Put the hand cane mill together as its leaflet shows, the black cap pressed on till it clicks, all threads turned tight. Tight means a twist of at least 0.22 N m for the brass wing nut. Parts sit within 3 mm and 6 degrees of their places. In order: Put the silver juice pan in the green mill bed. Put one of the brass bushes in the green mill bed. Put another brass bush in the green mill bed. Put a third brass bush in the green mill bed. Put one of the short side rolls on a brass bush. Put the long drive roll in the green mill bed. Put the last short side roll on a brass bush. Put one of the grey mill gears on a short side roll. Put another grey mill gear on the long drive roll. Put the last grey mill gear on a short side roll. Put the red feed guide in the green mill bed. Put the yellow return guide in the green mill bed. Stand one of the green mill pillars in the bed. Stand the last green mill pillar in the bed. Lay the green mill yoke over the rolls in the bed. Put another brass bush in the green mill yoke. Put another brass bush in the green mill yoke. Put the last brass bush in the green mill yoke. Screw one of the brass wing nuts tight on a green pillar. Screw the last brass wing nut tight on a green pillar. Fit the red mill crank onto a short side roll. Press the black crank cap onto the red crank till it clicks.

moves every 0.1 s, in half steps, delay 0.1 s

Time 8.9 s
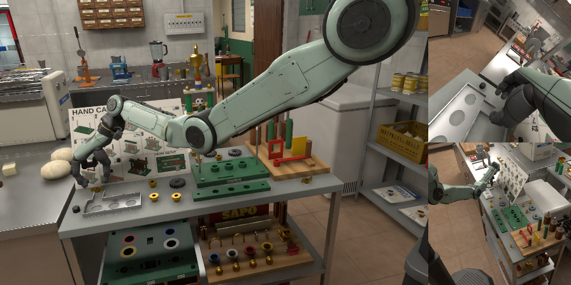C523 R397616459500600500402500479043t520525649i531587650m508588650r487549580e494563420

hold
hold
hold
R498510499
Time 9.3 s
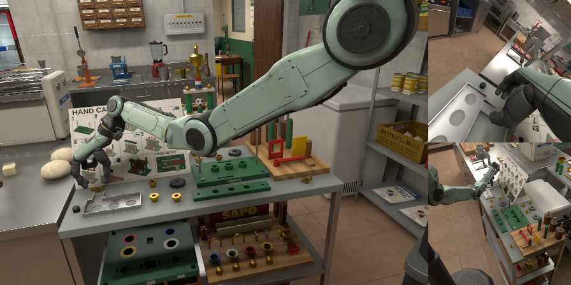C523 R397616459500600500402500479043t520525649i531587650m508588650r487549580e494563420

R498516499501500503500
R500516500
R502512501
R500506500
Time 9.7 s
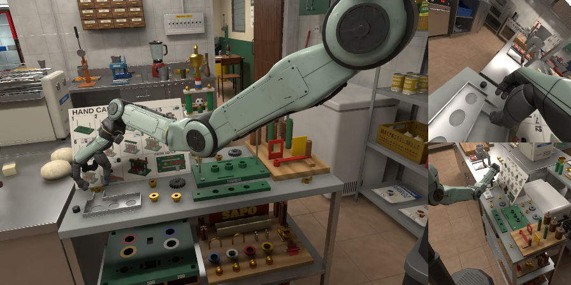C523 R396619459499600500402499479043t520525649i531587650m508588650r487549580e495564419

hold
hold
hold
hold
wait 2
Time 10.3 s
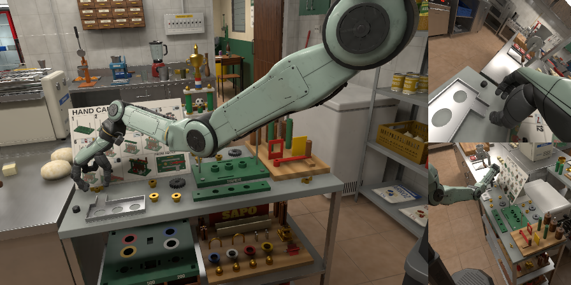C523 R396619459499600500402499479043t520525649i531587650m508588650r487549580e495564419

R508492491
R515486481
R519490474499500497500
R521498471
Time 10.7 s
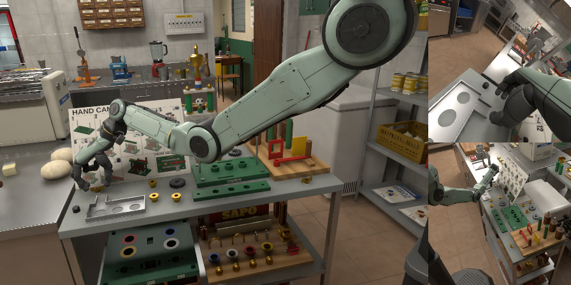C523 R399617456499600500402499479043t520525649i531588650m508588650r487549580e496567418

R513508482
R505514496
R500510500
hold
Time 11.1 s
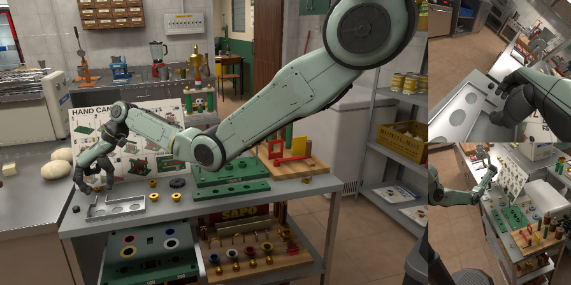C523 R401619453500600500402500479044t520525649i531588650m508588650r487549580e499572415

hold
hold
hold
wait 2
R502512501
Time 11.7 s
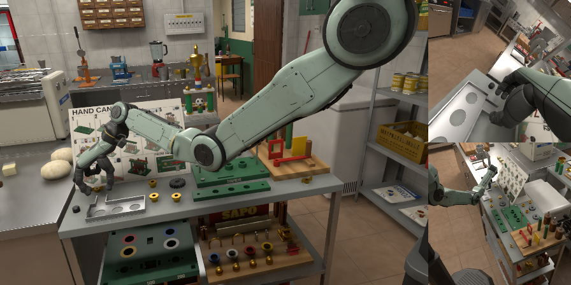C523 R401619453500600500402500479044t520525649i531588650m508588650r487549580e499572415

R502524501502498501500
R500534500
R500536500
R500532500
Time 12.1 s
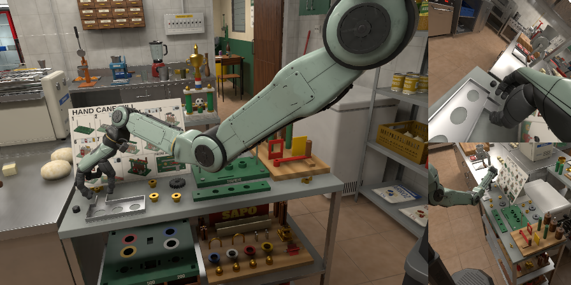C523 R401624453500600500402500478044t520525649i531588650m508588650r487549580e499572415

R502524501
hold
R500502500
hold
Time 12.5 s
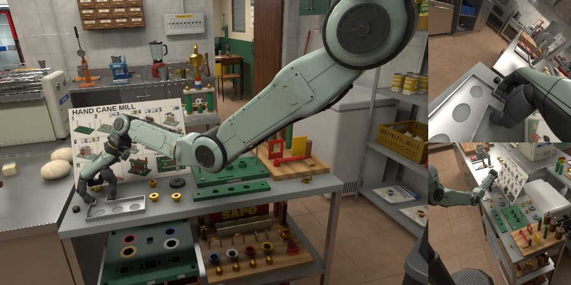C523 R401629453500600500402500478044t520525649i531588650m508588650r487549580e499573415

hold
Rt500502500i500498500m500499500
Rt500506500i500495500m500495500
hold
Rt500505500i500495500m500495500
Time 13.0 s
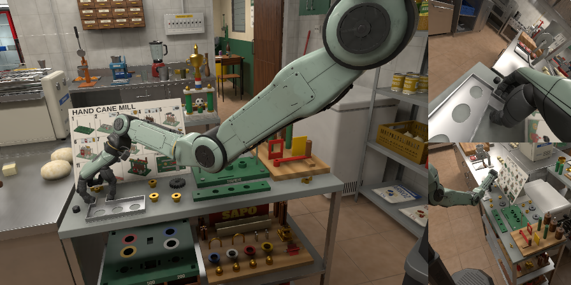C523 R401629453500600501402500478037t520528649i531584650m508585650r487549580e499573414

Rt500499500i500495500m500495500
Ri500499500m500495500
Rt501511498i499496499m500496499r500500498
Rt502524494i499492498m500493497r500500496
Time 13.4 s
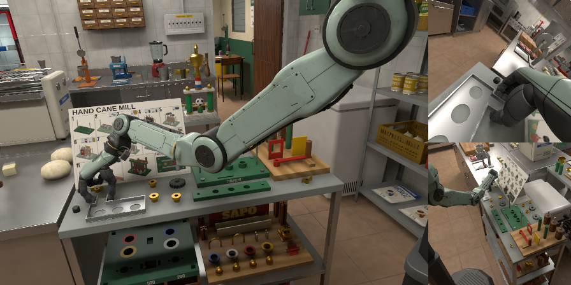C523 R401629453500600501402500478034t520528649i531581650m508580650r487549580e499573414

Rt503533490i498486496m499489495
Rr500500496
Rt503530490i498484495m499486494r500500497
R500492500r500500497
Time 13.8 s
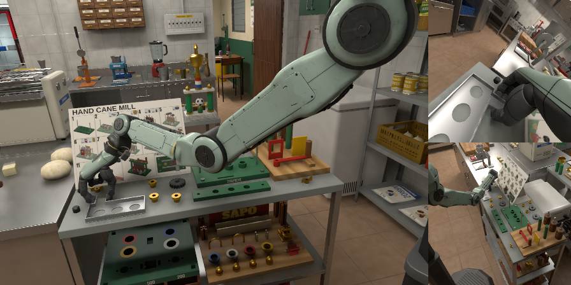C523 R401629453500600500402500478030t520532648i530581650m508581650r487549575e499573414

R500486500m500486495r500501497
R500488500
Rr500501497
hold
